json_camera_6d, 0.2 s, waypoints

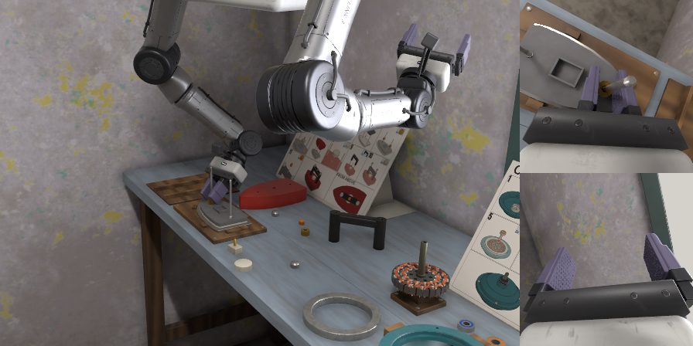R 345 -257 1249, 46 -80 39, 86 29 -42, 94. L -129 59 1705, -53 79 -31, -74 -24 63, 20. Base. Camera 696, 1 -94 -34
{"right": {"position": [0.345, -0.257, 1.249], "rotation": [-0.225, -0.529, -0.819, 0.861, 0.286, -0.421], "gripper": 0.094}, "left": {"position": [-0.129, 0.059, 1.705], "rotation": [-0.422, -0.563, -0.710, -0.738, -0.241, 0.630], "gripper": 0.020}, "base": [0.000, 0.000, 0.000]}

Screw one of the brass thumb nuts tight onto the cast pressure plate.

{"right": {"position": [0.345, -0.257, 1.249], "rotation": [-0.225, -0.528, -0.819, 0.861, 0.286, -0.421], "gripper": 0.094}, "left": {"position": [-0.129, 0.059, 1.706], "rotation": [-0.426, -0.565, -0.707, -0.732, -0.243, 0.636], "gripper": 0.035}, "base": [0.000, 0.000, 0.000]}
